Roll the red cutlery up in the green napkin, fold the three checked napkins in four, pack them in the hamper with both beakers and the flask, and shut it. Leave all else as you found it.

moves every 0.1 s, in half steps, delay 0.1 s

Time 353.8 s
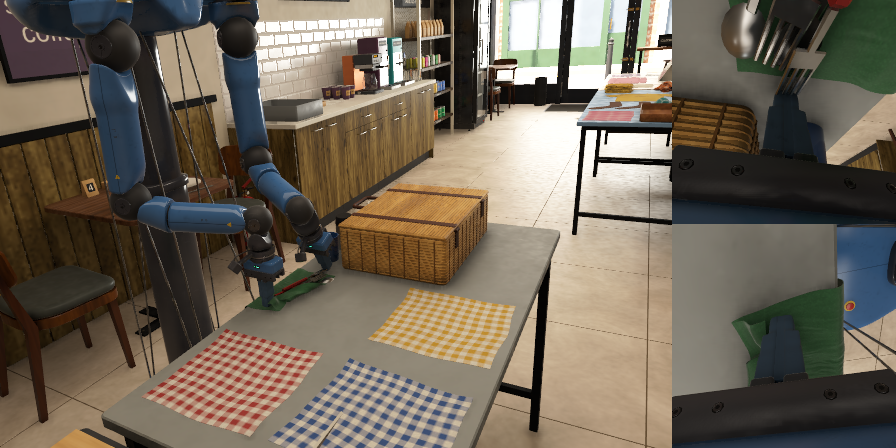C520 R442661550499600500413499549000e364586556 L479659598524590537416500554000e428586645

R523500487 L495500495
R524500485 L495500495
R524500485 L495500493
R523498487 L497500493
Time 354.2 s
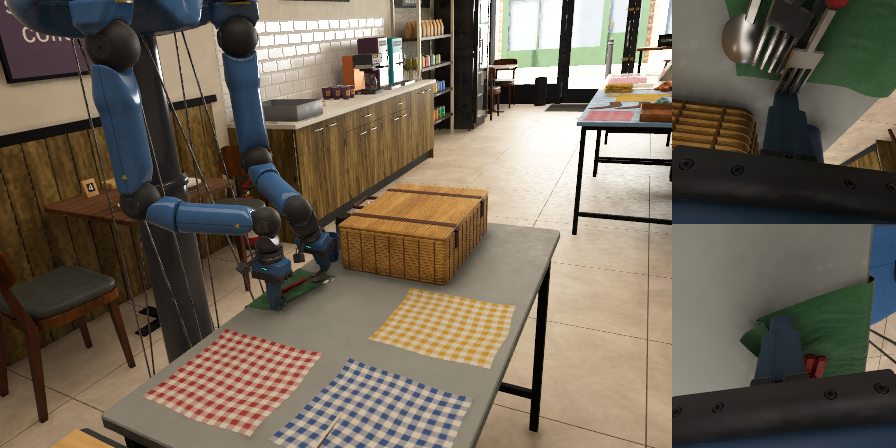C520 R448661547499600500413499549000e370586556 L478659597524590537416500554000e428586644

R523498487 L497500495
R526500485 L495500495
R526500485 L495500495
R524498485 L495498493
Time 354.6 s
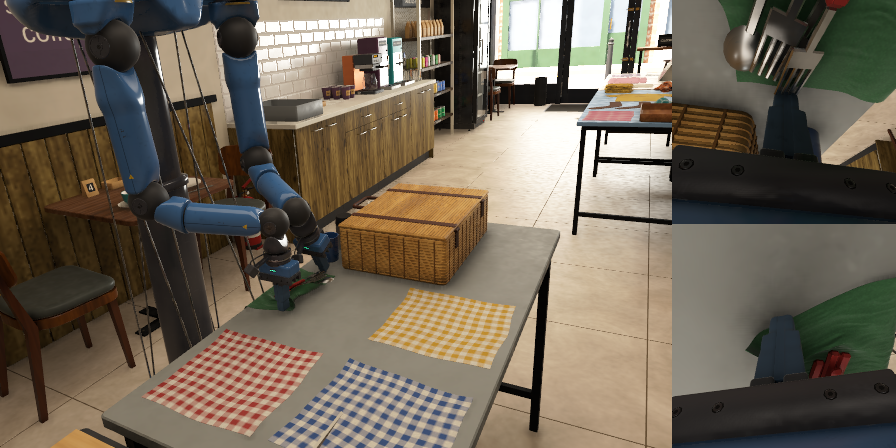C520 R454661543499600500413499549000e377586555 L477659596524590537416500554000e429586643

R523500487 L495498493
R525500487 L495500495
R524500485 L495500495
R524498485 L495500495
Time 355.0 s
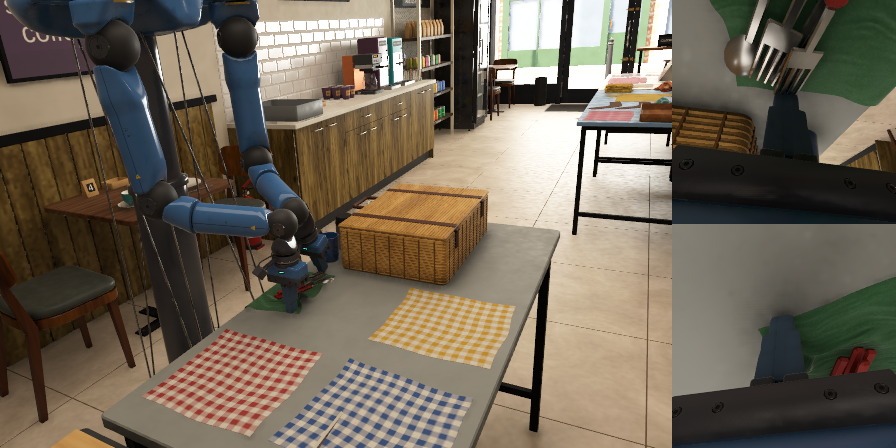C520 R459661541499600500413499549000e381586554 L476659595524590537416500554000e429586643

R521498488 L497500495
R519500490 L497500495
R509500494
hold
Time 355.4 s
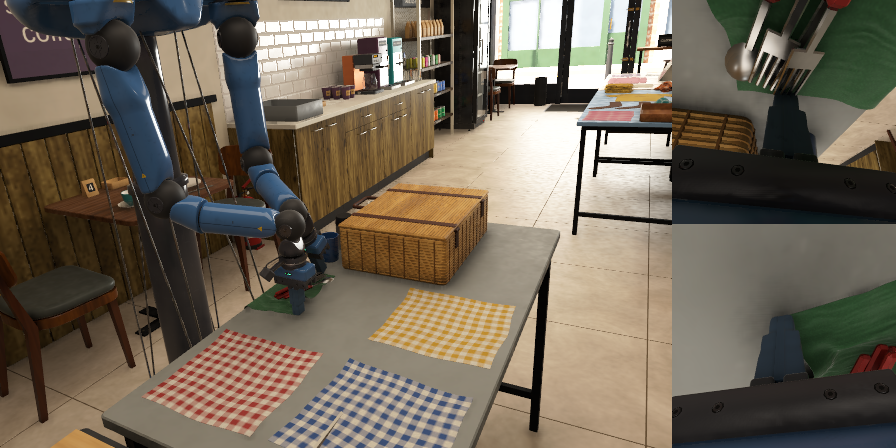C520 R463661538499600500413499549000e387585553 L476659593524590537416500554000e429586642

hold
hold
R500488500 L505488507
R500474500500500500511 L509476508498500502510
R493458496 L505458497491498504509
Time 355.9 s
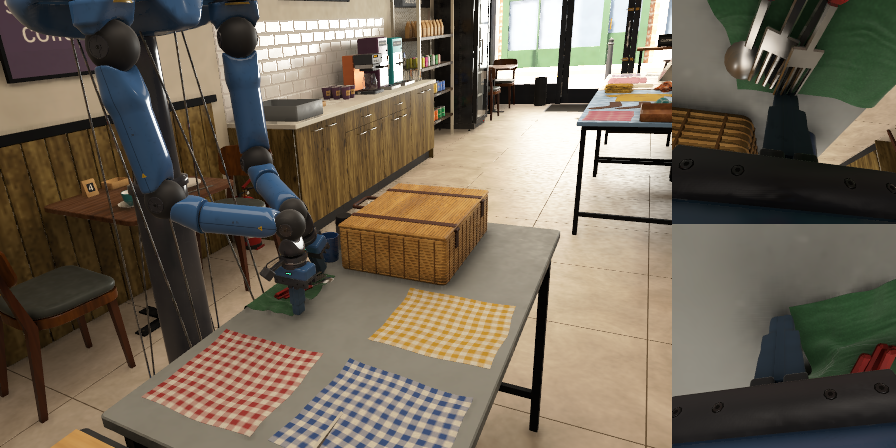C520 R463660538500600500413500549000e386586553 L476658594524590537416500554000e429586643

R485448495500500500524 L499446485484498509517
R479444492 L496440481481496510500
R478446489500500500527 L496442479483496511517
R481458492 L497456483488498510500
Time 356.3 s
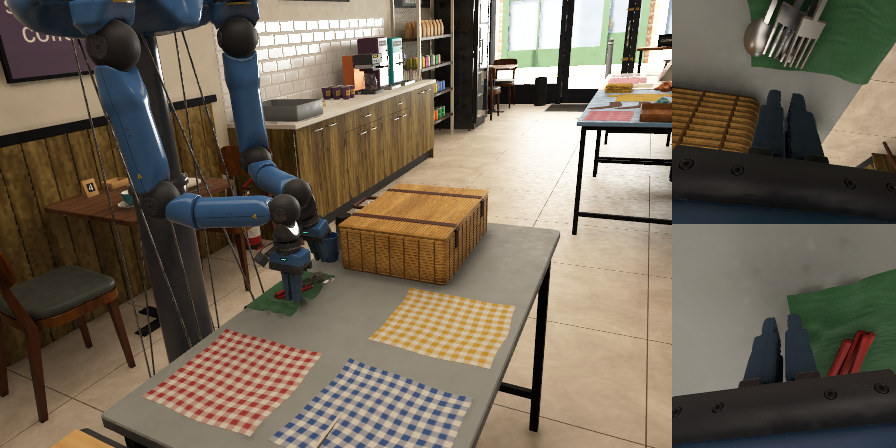C520 R460649537500600500413500549017e382586554 L476647592518594527415501553008e428586646

R489474496 L499472487491498506500
R495488497 L499486494
R498496500
hold
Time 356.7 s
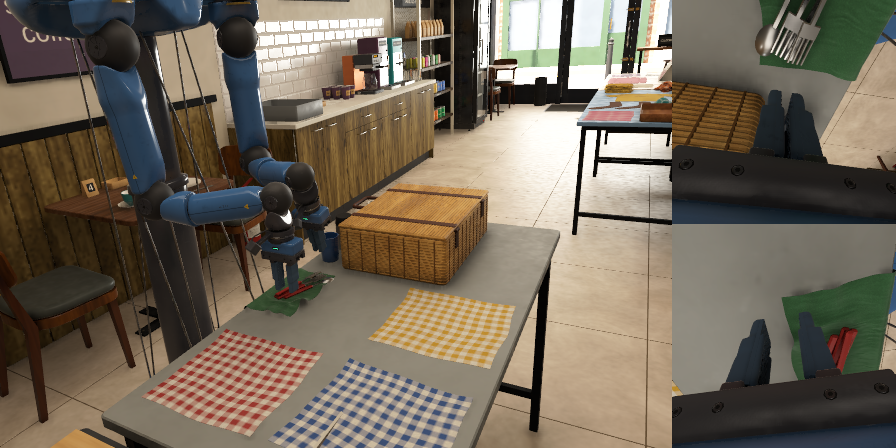C520 R457643535500600500413500549030e380586554 L476640589513597521414501551012e428586646

hold
hold
hold
R502498490 L492504488497504503509
R506498481 L483510476492508507526
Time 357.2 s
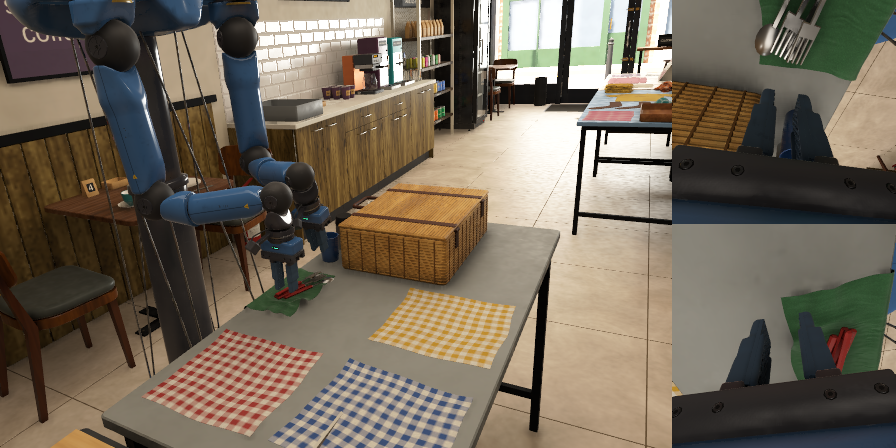C520 R457643535500600500413500549030e380586554 L476640589513597520414501552020e428586646

R508496471 L473516466490512508500
R511494466 L466520458488516510540
R510494461 L464520456485516511538
R511494459 L464522456485516511528
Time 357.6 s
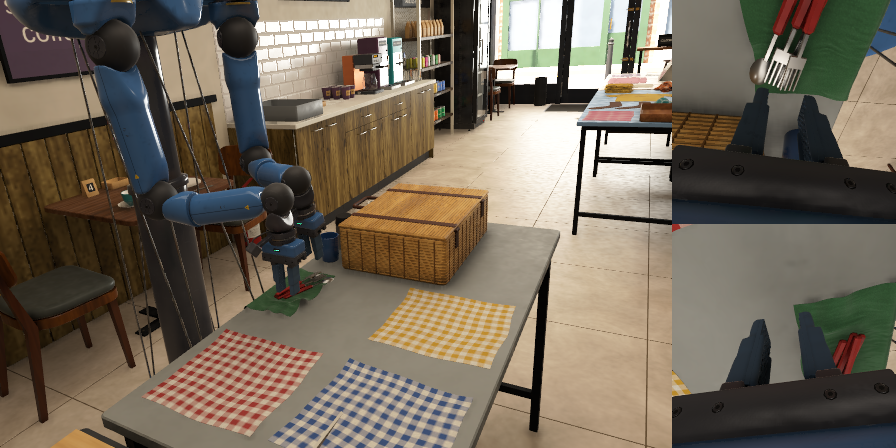C520 R459642530500600500413500549030e383586553 L470644582509599513419499559038e428586645

R512492462 L467526462488516510500
R509494465 L474530468488514508500
R508496471 L481526475491510506500
R506496481 L487520485495508505500
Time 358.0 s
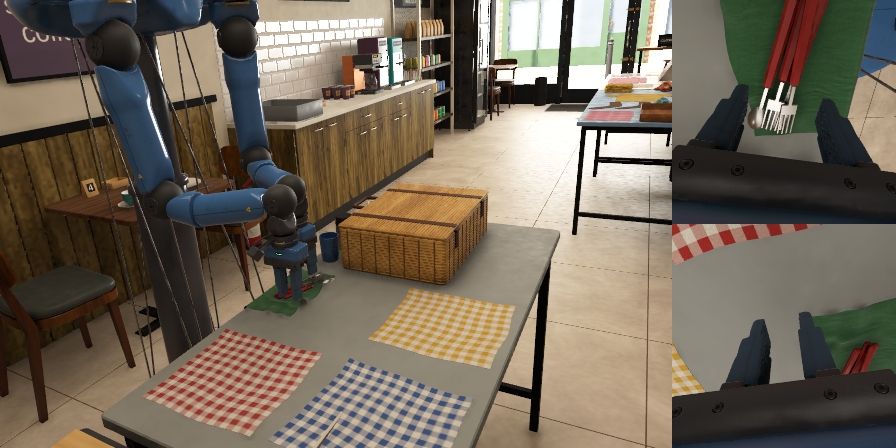C520 R461641521500600500413500549030e387585550 L463649573503600503427500568066e428586644

R504498491 L493510492
hold
L500500500498500500500
hold
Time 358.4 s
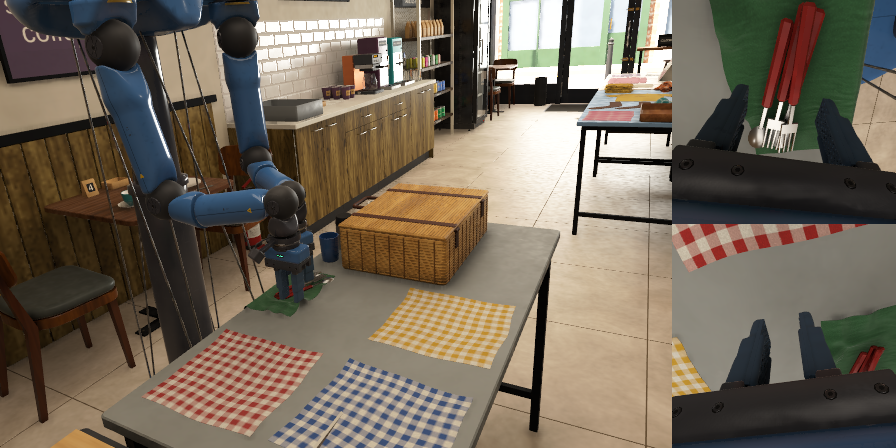C520 R462641518500600500413500549030e389585549 L462652571500600500429500571066e428586643

hold
L500510500500500500497
L500522500500500500493
L498528500
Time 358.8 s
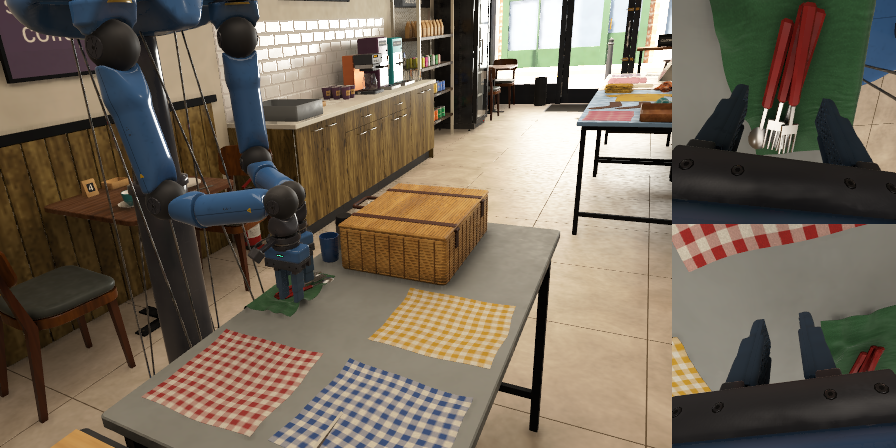C520 R462641518500600500413500549030e389585549 L462653571500600500429500571066e428586643

L498528500500500500490
L498526498
L498522500
L500512500
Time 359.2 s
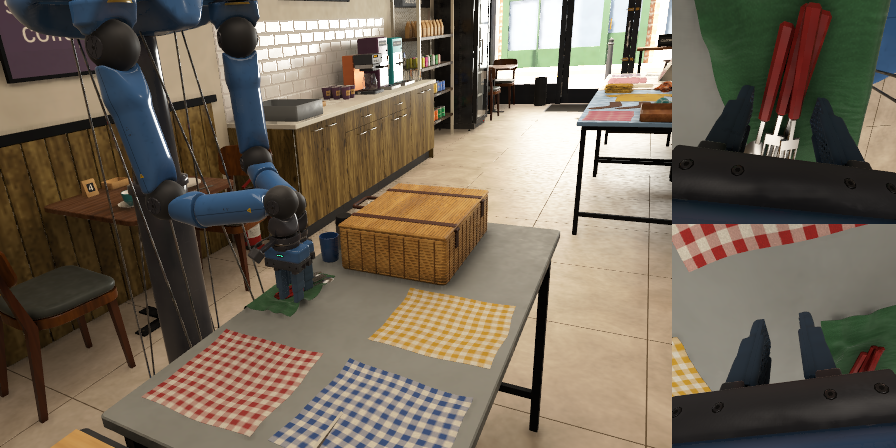C520 R462641518500600500413500549030e389585549 L461660571500600500429500571056e429586642

L500504500
hold
hold
L500498500500500500495
hold
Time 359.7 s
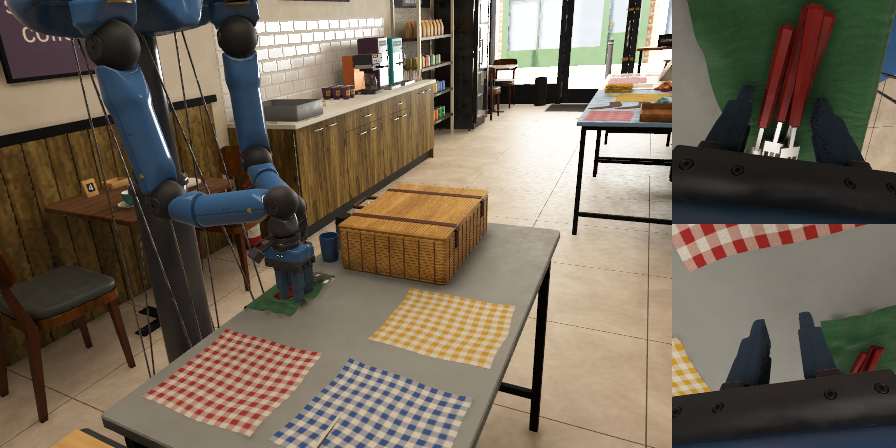C520 R462641518500600500413500549030e389585549 L461661571500600500429500571056e429586642

hold
L500500500500500500497
L500500500500500500495
L500500500500500500494
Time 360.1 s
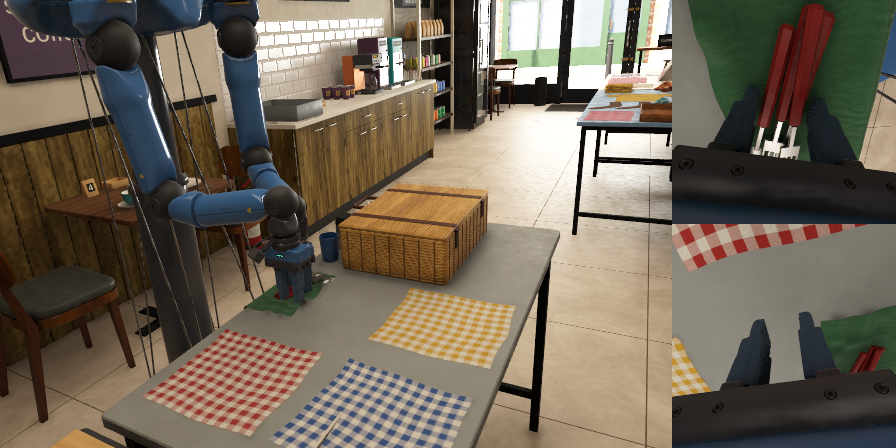C520 R462641518500600500413500549030e389585549 L461661571500600500429500571048e429586642

hold
hold
L500500500500500500494
hold
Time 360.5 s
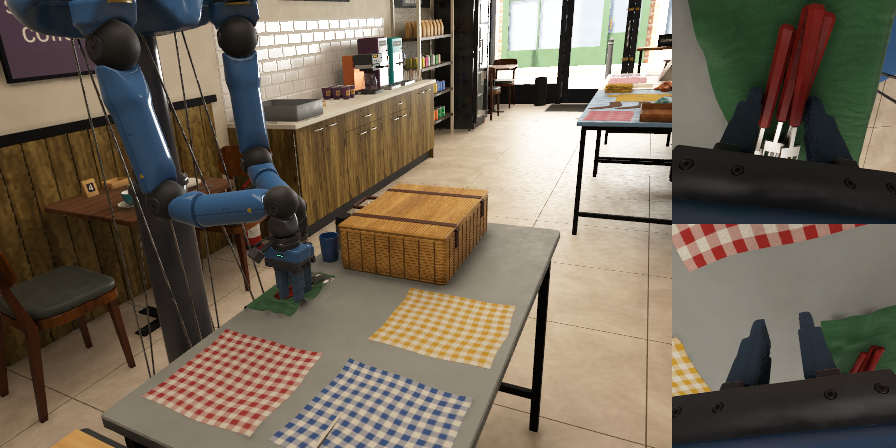C520 R462641518500600500413500549030e389585549 L461661571500600500429500571042e429586642

L500498500500500500494
hold
hold
hold
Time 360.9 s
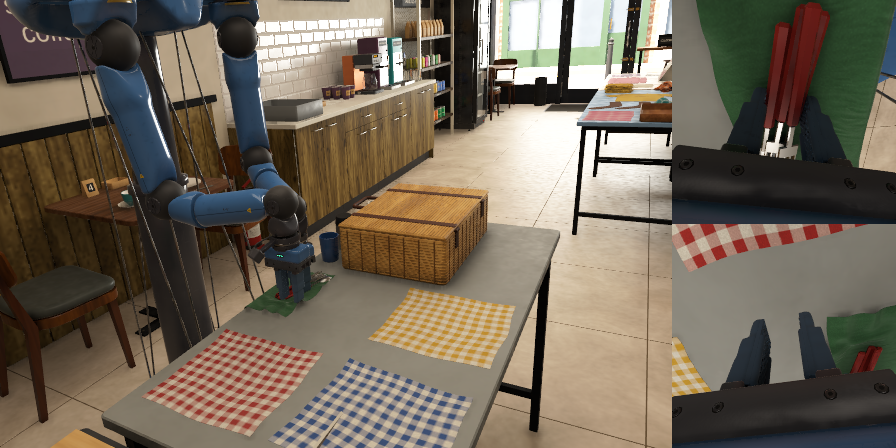C520 R462641518500600500413500549030e389585549 L461661571500600500429500571035e429586642

hold
L500500500500500500505
hold
hold
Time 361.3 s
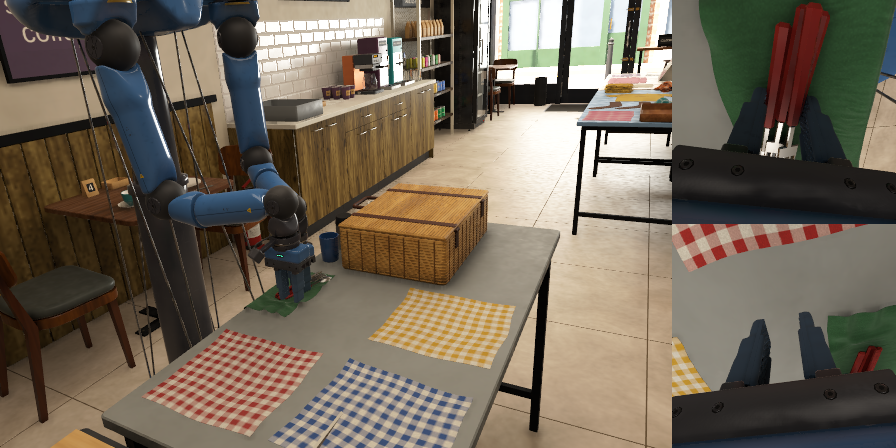C520 R462641518500600500413500549030e389585549 L461661571500600500429500571035e429586642

hold
hold
hold
hold
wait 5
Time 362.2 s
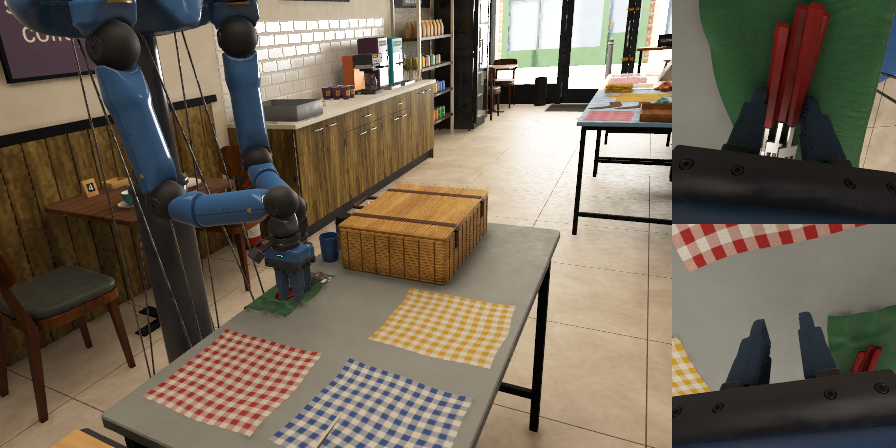C520 R462641518500600500413500549030e389585549 L461661571500600500429500571035e429586642

hold
hold
hold
hold
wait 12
